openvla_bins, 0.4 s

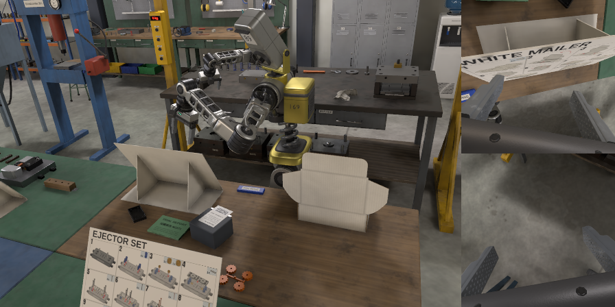R -126 -366 2182, -9 58 81, 94 -22 26, 110. L -193 -72 1537, -15 82 55, -74 -46 49, 86. Base. Camera 939, -8 -89 -46

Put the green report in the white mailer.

128 128 128 128 128 128 255 104 157 87 142 56 93 228 128 128 128
